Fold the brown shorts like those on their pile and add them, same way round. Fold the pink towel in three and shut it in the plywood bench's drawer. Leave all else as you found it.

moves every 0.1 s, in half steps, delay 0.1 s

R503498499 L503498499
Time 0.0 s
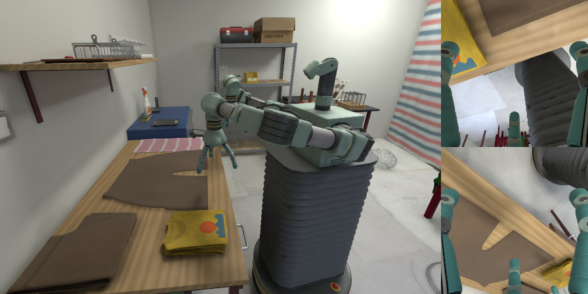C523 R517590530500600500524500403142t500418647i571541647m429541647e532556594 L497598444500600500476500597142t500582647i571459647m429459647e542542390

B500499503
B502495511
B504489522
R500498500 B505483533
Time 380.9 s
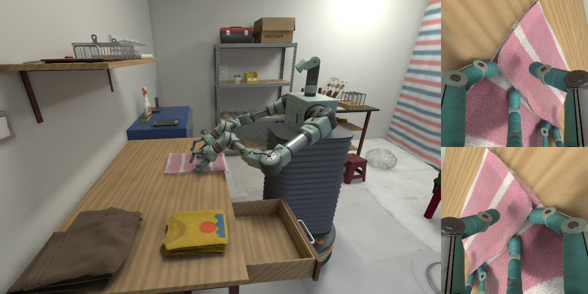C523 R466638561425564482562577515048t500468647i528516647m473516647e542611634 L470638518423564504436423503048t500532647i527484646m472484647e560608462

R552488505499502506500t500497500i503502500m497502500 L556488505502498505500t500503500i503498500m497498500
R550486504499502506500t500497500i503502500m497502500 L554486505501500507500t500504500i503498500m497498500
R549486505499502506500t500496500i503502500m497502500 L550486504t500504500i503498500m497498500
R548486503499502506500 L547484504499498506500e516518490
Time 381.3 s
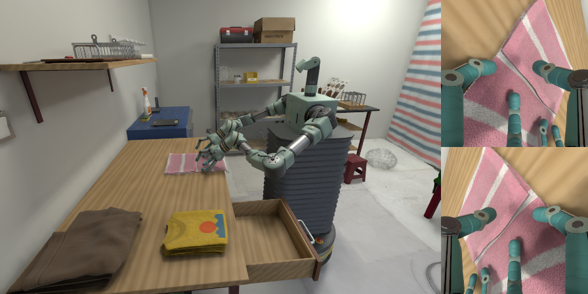C523 R474637562423562482560579514056t500464647i531518647m469518647e544614637 L478637519421562504438421502056t500536647i531482646m469482647e563610458

R547484504497500505500t500497500i502501500m498501500 L546484506499498506500t500502500i503499500m498499500
R545484505497500505500 L545484505i502499500
R544484507497500505500t500498500i502501500m498501500 L543482504500498504500t500502500i502499500m498499500
R542482506499502506500e512518504 L540482505500498504500
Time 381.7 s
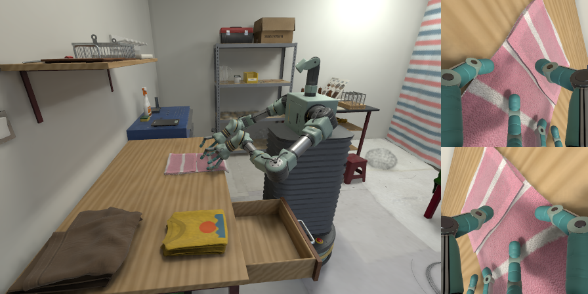C523 R480635563421559482558581513062t500460647i533519647m467520647e546616639 L485634519420559503441420502062t500539647i534481646m467481647e565612457

R541482503 L538484504500500504500
L528486503500500504500
R518492500
hold
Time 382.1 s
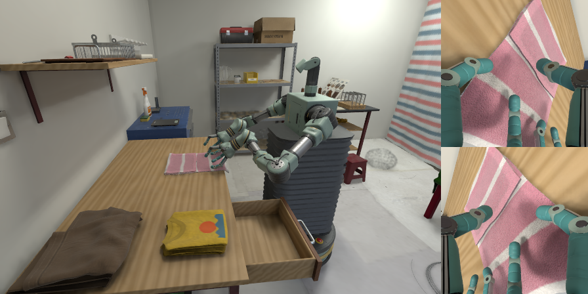C523 R486633563420557482556582512064t500459647i535520647m465520647e548618639 L490632520418558502442418502064t500540647i535480646m465480647e567613456

hold
hold
R517498502499500502500i501500500m499500500 L518498505t500501500i501499500m499500500
R533498506t500499500i502501500m498501500 L533498506501500503500m498499500
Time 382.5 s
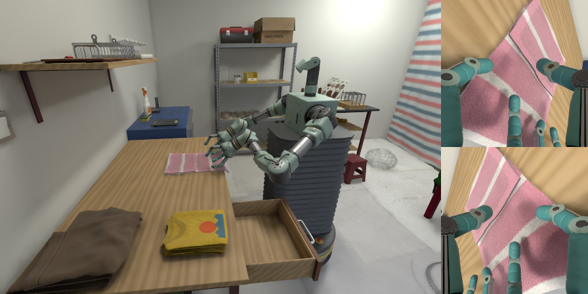C523 R487632563420557482556582512065t500459647i535520647m465520647e548619639 L491632520418557502443418502065t500541647i535480646m465480647e567614456

R545498508500500504500 L545498508t500501500i501499500
R552498509500500504500t500498500 L550498508500500504500t500502500i502499500
R554498508499500506500 L553498507500500504500
R554498508t500498500i502501500m498501500 L554500508500500504500t500502500i502499500m499499500
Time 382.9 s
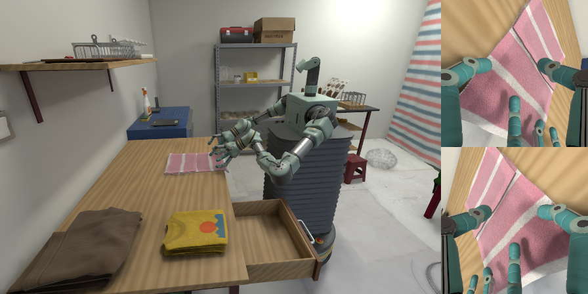C523 R494632564419555482554583512068t500458647i536521647m464521647e550622641 L498632521417556503444417502068t500542647i536479646m464479647e569616455

R556500509499500506500 L556500509500500504500
R556500509t500498500i502501500m498501500 L558500510499500506500t500502500i502499500m498499500
R556502509499500506500 L558500510501500507500m498499500
R556502509499500506500t500498500i502501500m498501500 L556502509501500507500t500502500i502499500m498499500
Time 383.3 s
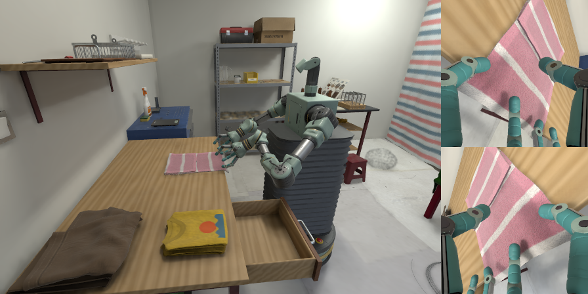C523 R502633566417553482551585512072t500456647i538522647m462522647e554626642 L506633522415553503447415502072t500544647i538478646m462478647e572620455

R554504508498500508500 L554502508501500507500
R553506507498500508500t500498500 L551506506500498509500t500502500i502499500m498499500
R549520505497502510500i501501500 L549520505499498511500t500501500
R547534504497502514500i501501500m499501500 L547534504500496513500t500501500m498499500
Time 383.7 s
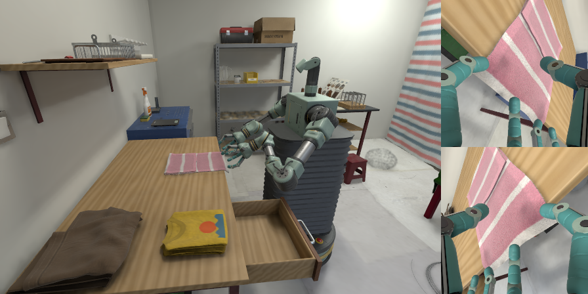C523 R510634567415549481548587511075t500454647i539523647m461523647e558631643 L514634523413549502451413501076t500546647i540477646m461477647e576625456

R540550505496504516500t500499500i501501500 L541550503501498516500t500501500
R532560503496502516500m499501500 L532560503501498516500
R517562502495502518500 L517562502501498519500
R504560500497500519500 L504562502501498521500
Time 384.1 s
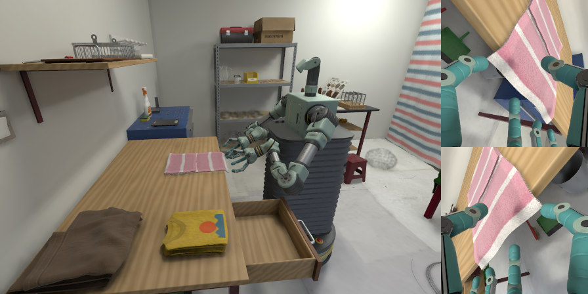C523 R515643567411541482540591508077t500453646i540523647m460523647e564635646 L519642524409542501458409500077t500547647i540477646m460477647e582631455

R491554500496500521500 L491552500501500521500
R480542499497500519500 L482542500499500520500
R473526499497500514500 L474526498
R468512497 L469514495
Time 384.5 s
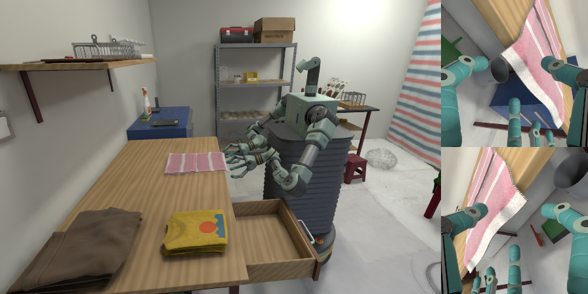C523 R512650567407532482531595506077t500453646i540523647m460524647e566636648 L517650524405533501467405500077t500547647i540477646m459477647e585632455

R463504497 L463504497
R463500497 L463500497
R472498497 L472498497
hold
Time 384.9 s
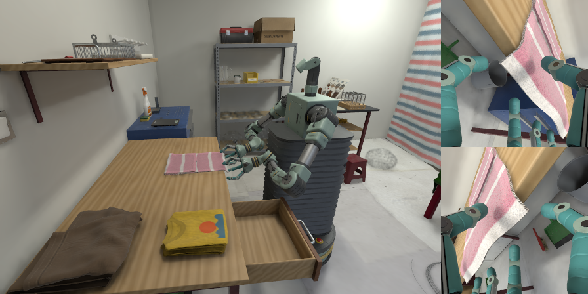C523 R507651567407530481530595506077t500453646i540523647m460524647e563633648 L511650523405531501469405500077t500547647i540477646m459477647e583630454

hold
R500498500
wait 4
R502494501t500503500i497498500m503498500 L502494501t500497500i497502500m503502500
R502492501t500509499i489494498m511493498 L502492501t500491499i489506499m511506499
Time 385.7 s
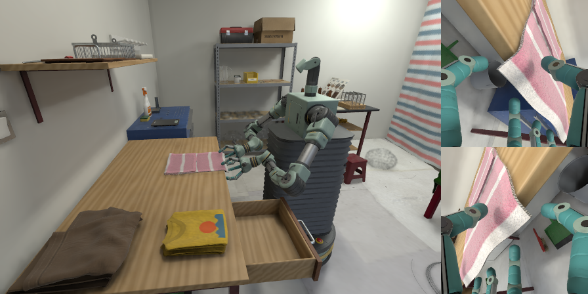C523 R506651566407530481530595506076t500454647i540523647m460523647e563633647 L510650523405531501469405500076t500546647i540477646m460477647e582630454

R502490501t500502500i499499500m501499500 L502490501t500498500i499501500m501501500
R502490501t500509499i490494498m510494498 L502490501t500491499i489506498m511506498
R502488501t500502501i499499501m501500501 L502490501t500498500i499500500m501501500
R503488499t500506499i492496499m508496499 L502488501t500494499i492504499m508504499
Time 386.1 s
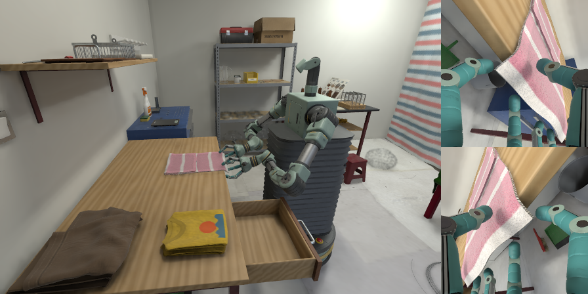C523 R506650567407530481530595506057t500462646i531518646m469518646e563633648 L510649523405531501469405500057t500538646i531482645m469482646e582630454

R503488499t500502501i500500501m500500501 L502488501t500498501i500500501m500500501
R503490499t500506499i493496499m507496499 L502488501t500495499i494504499m507504499
R502490501t500502501i499499501m501499501 L503488499t500499501i500501501m501501501
R502490501t500504499i495497499m505497499 L503488499t500496499i495503499m505503499
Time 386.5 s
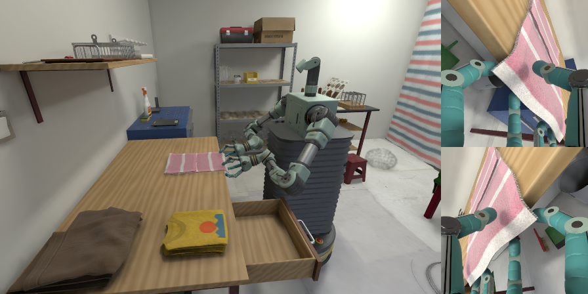C523 R506648566407530481530595506048t500467646i527516646m473516646e563633647 L510648523405532501468405500048t500534646i527484646m473484646e582629454

R502488501t500513496i485491494m515491494 L503490499t500488497i486508495m514508495
R502488501t500504500i497498500m503498500 L502490501t500496501i497501501m503502501
R502486501t500501502 L502490501t500499502i501499502m499499502
R502490501t500501501i499499501m502499501 L502490501t500499501i499501501m501501501
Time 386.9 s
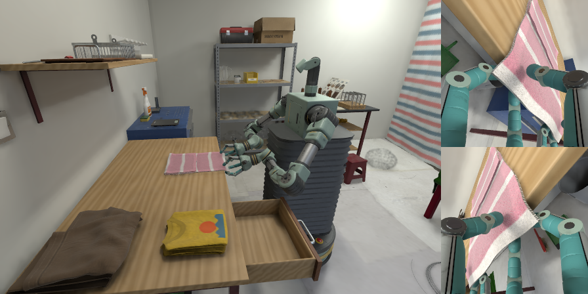C523 R506647566407530481530595506035t500473646i521512645m479512645e562632647 L510647523405531501469405500037t500528646i522487646m478487646e582629454

R502490501t500512496i486492494m515491494 L502490501t500488496i485509494m515509494
R500490500t500515494i482489491m519489491 L502490501t500495500i497502501m503502501
R502490501t500518492i479487487m521488487 L502490501t500498501m498499502
R502490501t500513494i485491491m515491491 L502488501t500498500i499501500m502501500
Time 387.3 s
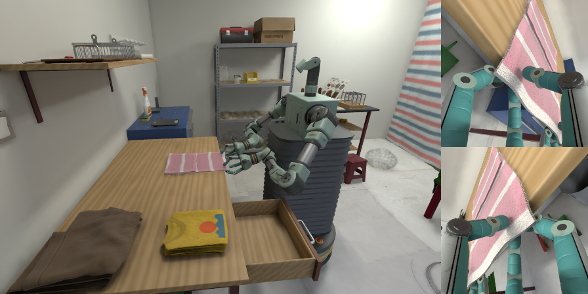C523 R506646567407530481530595506002t500486641i506504638m495503638e562632647 L510646523405532501468405500024t500522646i517490646m483491646e581629454

R502490501t500492504i509505507m490506507 L500488500t500499501i500500501m500500501
R500490500t500501501i498499502m501499502 L500488500t500497499i495503498m505502498
R500488500t500512494i487492492m513493492 L500488500t500490495i487507493m513507493
R500488500t500520490i478487484m522487484 L500490500t500497501i498501501m502501501
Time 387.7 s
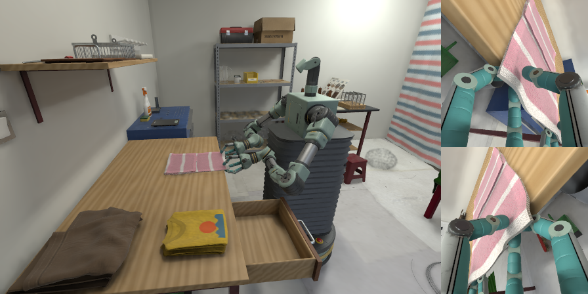C523 R506645567407530481530595506001t500487642i506503641m495503641e562632647 L510644523405531501469405500012t500516644i511494643m489493643e581629454

R500488500t500518491i480489485m520488485 L500490500
R500490500 L500492500t500501503i503498504m497499504
R500492500t500517491 L500492500t500496501i499501502m501501502
Ri479487483 L500492500t500495500i497502501
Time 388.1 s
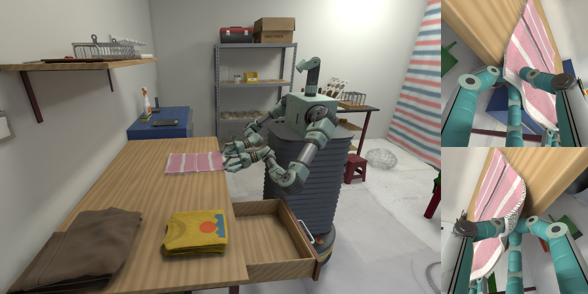C523 R506643567407530481530595506000t500489643i506505642m495504642e562632647 L510643523405532501468405500012t500515647i512493646m489494647e581628454

Rt500517490m520487483 Lt500493497i492505496m509505495
R502496501 Lt500484491i481511487m520512486
Lt500482490i479513484m522513484
R502496501 Lt500478487i475516480m526516479
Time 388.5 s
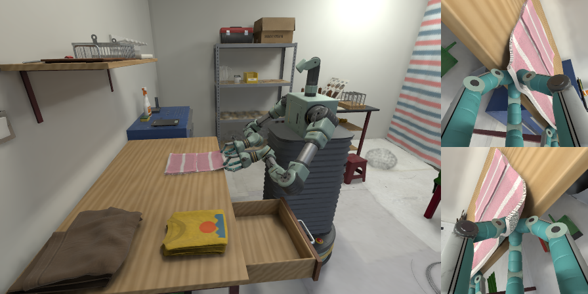C523 R505643567407530481530595506000t500489643i506505642m495504642e561632647 L510643523405531501469405500000t500510645i504494644m493496645e581628454

Lt500478486i477516480m527516478
R500496500 Lt500478486m527516477
Li477517479
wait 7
R502496501500502496500 L503494499502500496500
R504494500499502488500e492494494 L503492499503498490500
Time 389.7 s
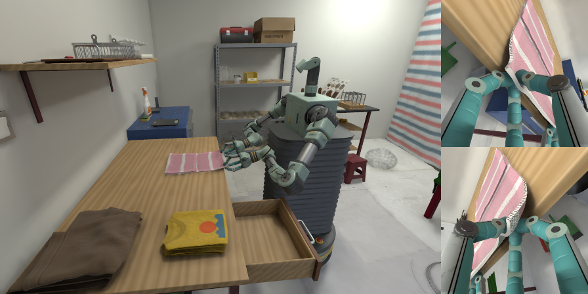C523 R505643567407531481530595506000t500489643i506505642m495504642e561632647 L510643523405532501468405500000t500510645i503495644m493496645e581628454

R504492500499504484500 L503490499506496485500
R504490500499504481500 L504490502505496482500
R504492500499504479500 L505492503506496480500
R506490501498504478500 L505492503506496480500
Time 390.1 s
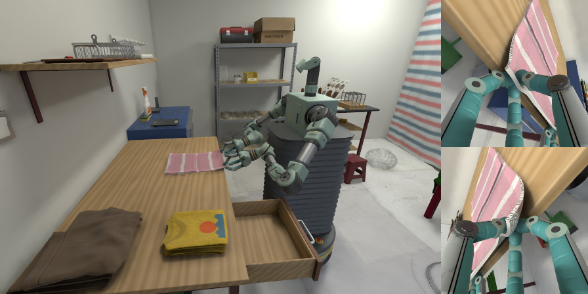C523 R506642567410539483539592505000t500489643i506505642m495504642e560631645 L510642523408540500460408497000t500510645i503495644m493496645e579628455

R509490500498504478500 L508490502507496479500e483494511
R509490500499506477500 L508490502507494479500e482494513
R511490501499506477500 L510488503506494476500
R511490501498506474500 L510490503506494476500
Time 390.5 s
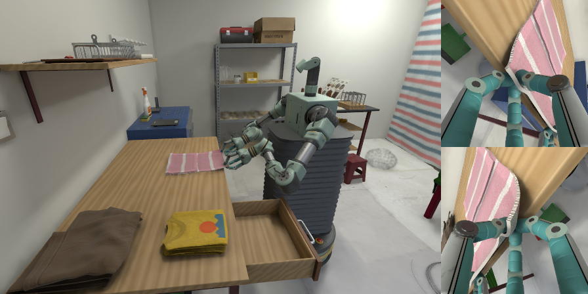C523 R507642567415550485550587502000t500489643i506505642m495504642e560632642 L511641523414550499450414493000t500510645i504495644m493496645e577627457

R512490499498506474500 L512488502507494474500
R513488500499506472500 L512488502508494472500
R513488500500504470500 L515488501507496470500
R515488501501502469500 L515488501507500470500
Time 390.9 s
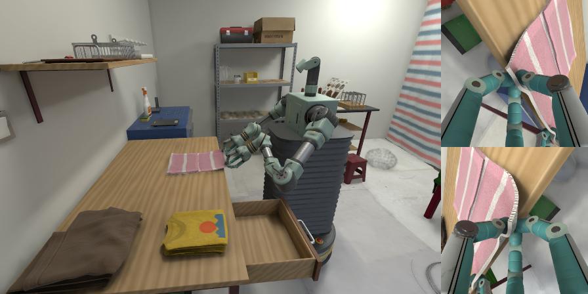C523 R509641567422562487562578500000t500489643i506505642m495504642e559633638 L513640523422562499438422488000t500510645i504495644m493496645e574627460

R517488502499498468500 L517488502505502469500
R519488503500498466500 L520488501506502467500
R523486503500496466500 L523488503507502465500
R526486502501496464500e461454502 L528488503507504465500
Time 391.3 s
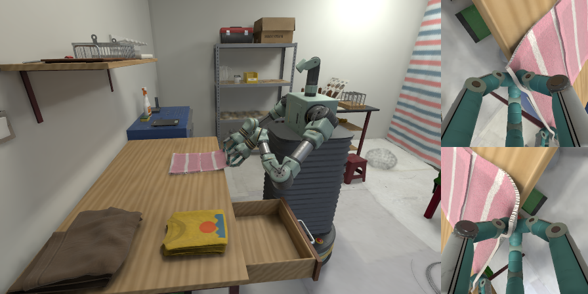C523 R511640567435574486575566500000t500489643i506505642m495504642e556632635 L516639523434575501426434486000t500510645i504495643m493496645e571623460

R530488502501496464500e450432519 L529486504507504465500
R533486506501496464500e444414529 L532486503507504465500
R537488506501496464500e448410534 L537486503505504464500
R542486506502498465500 L543486504505504464500
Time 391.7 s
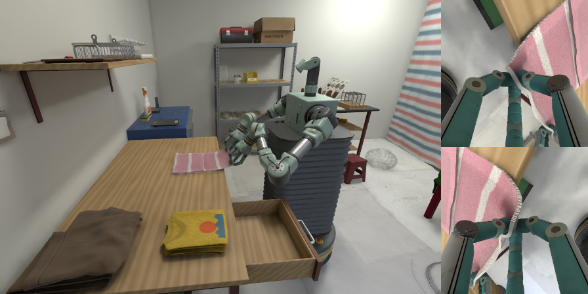C523 R516639567450585485586551502000t500489643i506505642m495504642e549621638 L521638524449586506415450486000t500510645i504495643m493496645e566616459

R549486505502496465500 L549486505504504466500
R555486506502496465500 L556486505504504466500
R560486506504496466500 L559486504503504468500
R562486507503496468500 L561486505502504470500
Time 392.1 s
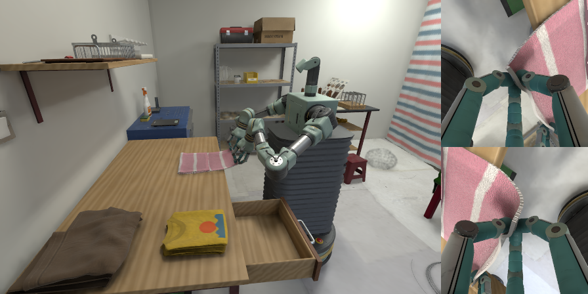C523 R525637568466593485594535505000t500490643i506505642m496505642e543610641 L529637525465593509407466487000t500510645i504495643m494497645e563607456

R560488506503496472500 L560486506501504471500
R557488507502498474500 L557488507502504474500e491472495
R554490505502498479500 L554488505502502479500e495480497
R552490505502498483500 L551490506502502483500
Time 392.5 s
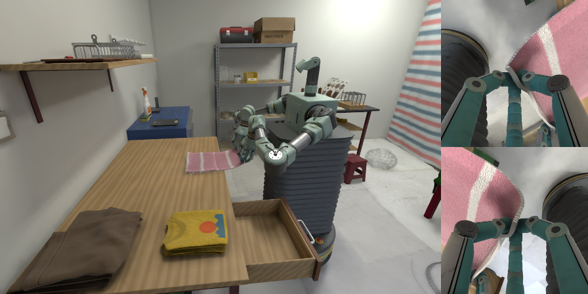C523 R534636569480597486598521506000t500490643i506505642m496505642e541603642 L538635526478597510403480488000t500510645i504495643m494497645e561601455

R549490505502498488500 L547490504500502487500
R547490504501498489500 L546492504501502489500
R545492505501498489500e497494501 L545492505501502489500
R543492504501498489500 L543492504501502489500
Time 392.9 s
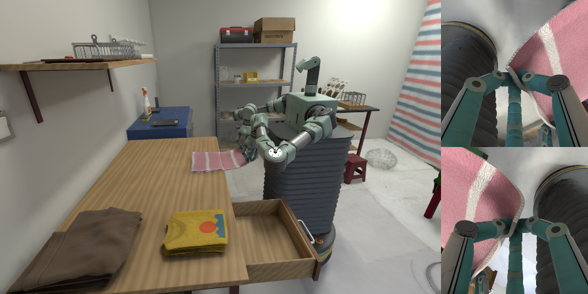C523 R541635570487598487599515508000t500490642i506505642m496505642e540600643 L545634526485598511402486489000t500510645i504495643m494497645e561599454

R540494505501498489500 L541492503501500489500
R538492504500500491500 L539492503500500491500
R528494503501500494500 L530494502501500494500
hold
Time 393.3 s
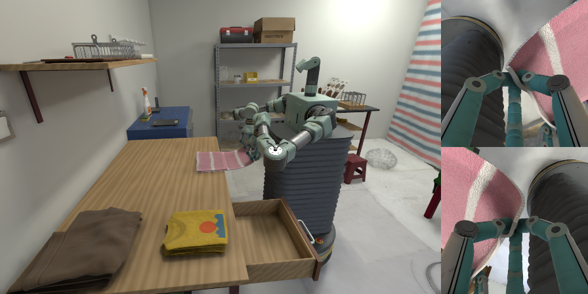C523 R547634570491599487599510508000t500490642i506505642m496505642e540598643 L551634527490599511401491489000t500510645i504495643m494497645e560596454

R509496500
hold
hold
hold
R502484501499500502500 L501484503499500502500
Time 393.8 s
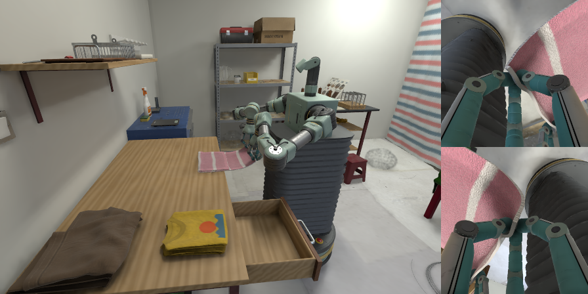C523 R548634570492599487599509508000t500490642i506505642m496505642e539598643 L552633527490599512401492489000t500510645i504495643m494497645e560596453

R500470500 L499470502
R497460501498500504500 L497460501500500504500
R496456500 L496456500
R489456499500500504500 L489456499500500504500
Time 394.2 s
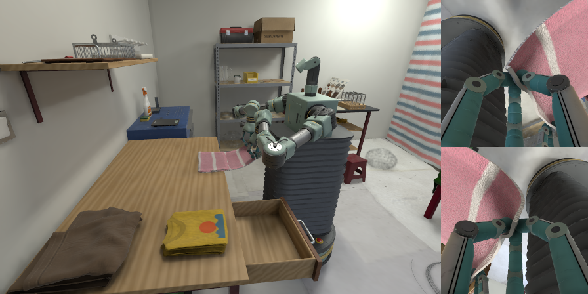C523 R547629570491599487599510508000t500490642i506505642m496505642e538593643 L551629527489599511401490489000t500510645i504495643m494497645e559591454

R483456498 L483454498e492470503
R477456497 L476456499
R470454498500500504500e494474499 L470454498499500502500
R463454497 L463456497500500504500
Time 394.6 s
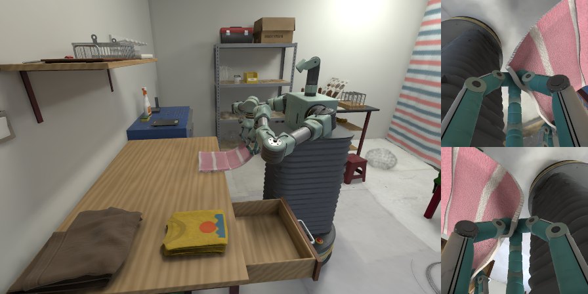C523 R544623570489599487599512508000t500490642i506505642m496505642e537587642 L548622526488599511401489489000t500510645i504495643m494497645e557586454

R459456497 L457456496
R454458496 L454458496
R453460496499500502500 L451458495
R446460495 L448460495
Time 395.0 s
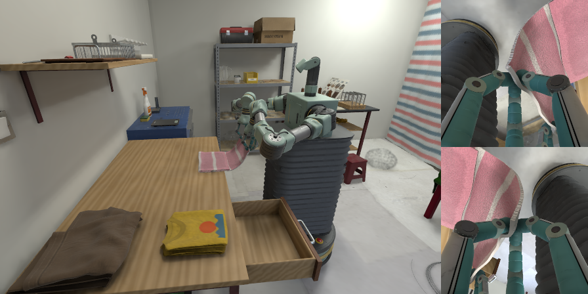C523 R537617569488598487599513508000t500490642i506505642m496505642e536583642 L541616526486598511401487489000t500510645i504495643m494497645e556582454

R442458494500500500500 L443458493500500500500
R438458493 L438460493
R434460493501500498500 L434460493499500497500
R430464491e493492478 L429464492e484492521
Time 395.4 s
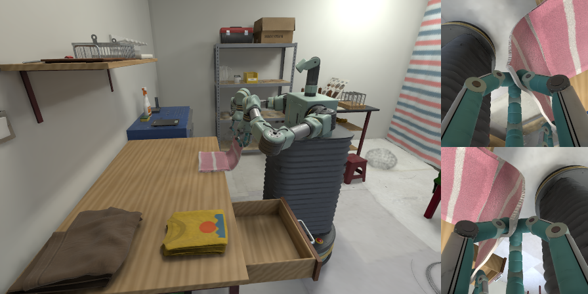C523 R527611568488598487599513508000t500490642i506505642m496505642e535579641 L531610525487598511401488489000t500510645i504495643m494497645e555578455

R428468491499500497500 L429470492
R428476491499500497500 L426476491501500498500
R427484493500500496500e493492478 L426484491502500496500
R425494492500500496500 L426494491500500496500
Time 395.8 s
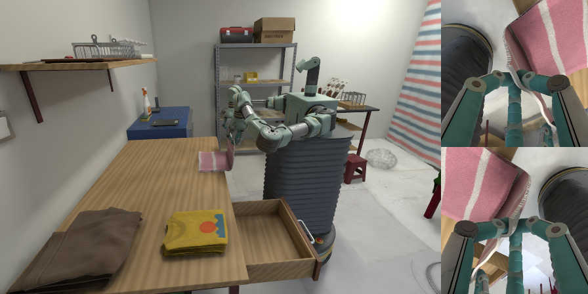C523 R515607567490599487599511508000t500490642i506505642m496505642e534578637 L519606523489599511401490489000t500510645i504495643m494497645e553577459

R425502492501500494500 L426504491501500494500
R425512492501500494500 L426512491499502493500e481508537
R426520491500498491500 L428520491500502491500e483512536
R428526491500498491500 L429526492500502491500e480512543
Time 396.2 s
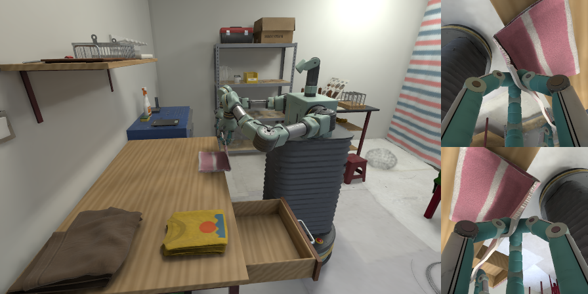C523 R503608566495599487599507508000t500490642i506505642m496505642e533578632 L508608522493599512401494490000t500510645i504495643m494497645e550578464

R432528492500498491500 L432530492502500492500
R438532493501500494500 L438532493501500494500
R445530494501500494500 L445532494501500494500
R451532495501500494500 L451532495501502494500
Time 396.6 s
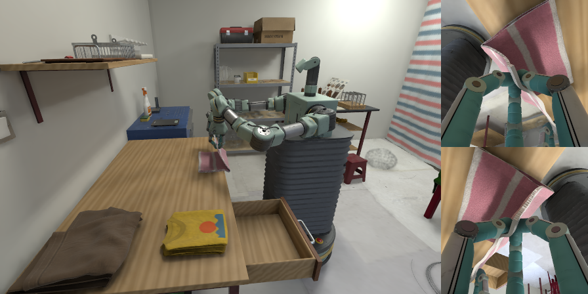C523 R493613564499599487600502509000t500490642i506505642m496505642e532582624 L497613521498599512400499490000t500510645i504496643m494497645e548580470

R457534496 L457532496501502494500
R461534497500500496500 L463534494
R465536498500498496500 L466536496500500496500
R470536498500498496500 L469536495500500496500
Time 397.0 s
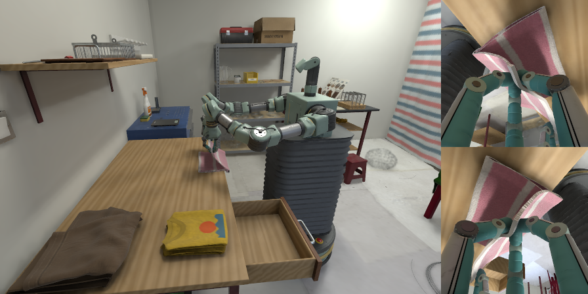C523 R486619563503599488600498509000t500490642i506505642m496505642e531585618 L490619520501599513400502491000t500510645i504496643m494497645e546584476

R472538497500500496500 L472538497500500496500
R475538496502500496500 L474540498500500496500
R477540497502500496500 L476540499500500496500
R480540499502500496500 L479540498
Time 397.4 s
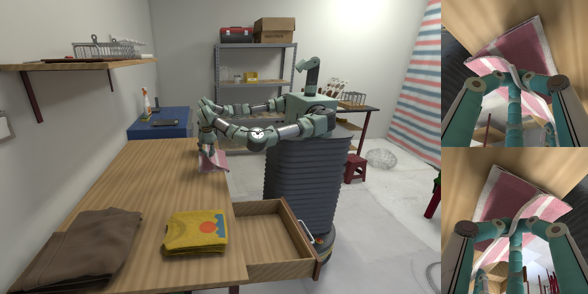C523 R481625563506599488599496510000t500490642i506505642m496505642e532587611 L486625519504599513401505491000t500510645i504496643m494497645e544586482

R482538500500500496500 L483538498500500496500
R489526499 L489526499
R496514500
hold
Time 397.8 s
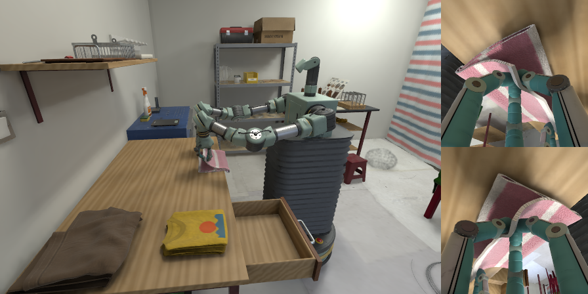C523 R479631562508599488599493510000t500490642i506505642m496505642e532588607 L483630519506599513401507491000t500510645i504496643m494497645e544588486

L504498500
hold
hold
hold
hold
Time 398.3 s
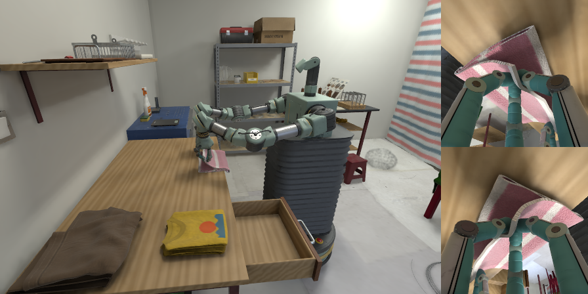C523 R479631563508599488599493510000t500490642i506505642m496505642e532588607 L483631519506599513401507491000t500510645i504496643m494497645e544588486

hold
R506494501
hold
hold
R505496503
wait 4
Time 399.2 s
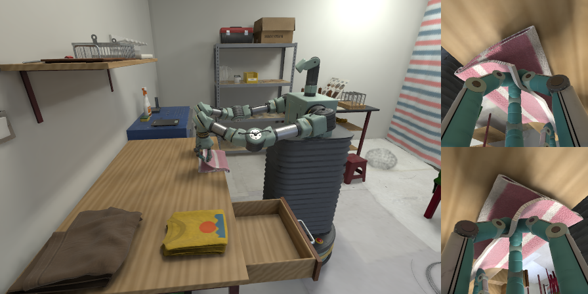C523 R479631563508599488599494510000t500490642i506505642m496505642e532588607 L483631519506599513401507491000t500510645i504496643m494497645e544588486

R502502501 L502502501
R500510500 L500508500
R498516499 L497518501499500502500
R497522501501500503500 L496522500
R495524502 L496526500
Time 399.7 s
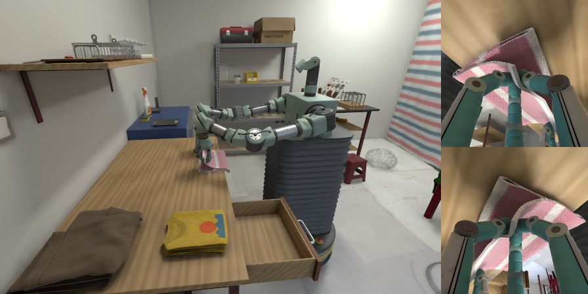C523 R478633563507599488599494510000t500490642i506505642m496505642e532589606 L482633519505599513401507491000t500510645i504496643m494497645e544590487

R496526500 L494526499499500502500
R496524500499500502500 L496524500
R497520501 L496518498
R502512501499500502500 L500512500501500503500
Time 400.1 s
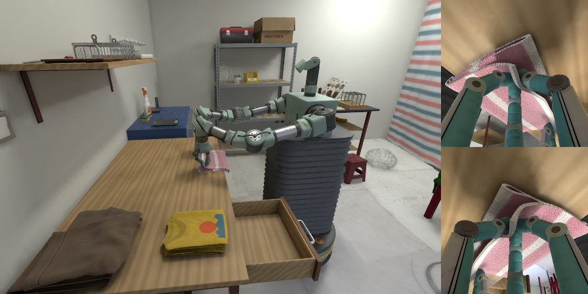C523 R476637562507599488599495510000t500490642i506505642m496505642e533591605 L481637519505599513401506491000t500510645i504496643m494497645e544591489

L502504501
hold
hold
hold
R504496502
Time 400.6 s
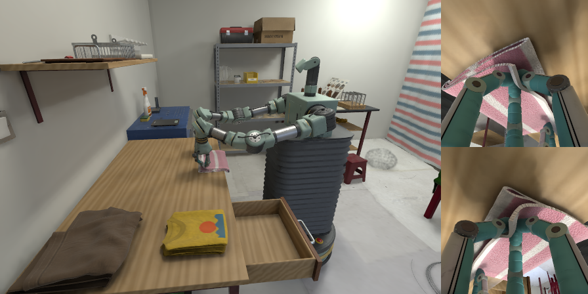C523 R476639562506599488599495510000t500490642i506505642m496505642e533592605 L480638519504599513401505491000t500510645i504496643m494497645e544592488

hold
L507496499
hold
hold
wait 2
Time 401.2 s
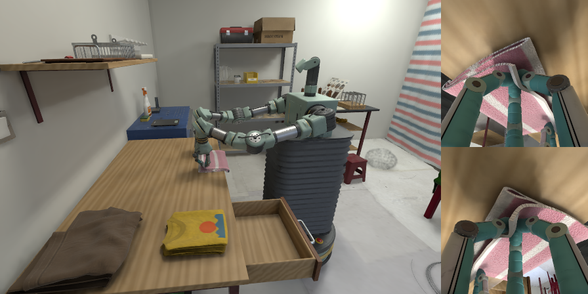C523 R476638562506599488599495510000t500490642i506505642m496505642e533591605 L481638519504599513401505491000t500510645i504496643m494497645e544592488

R502496501 L500496500t500480488i480514483m524513481
R500496500501500503500 L498496499499500502500t500481489i481513485m523513483
R497496501 L496496500498500504500t500485492i486510490m517509488
R497498501500500504500 L497496501t500495498i498503499m505502497
R497496501 L497496501498500504500t500502500i507499502m496497501
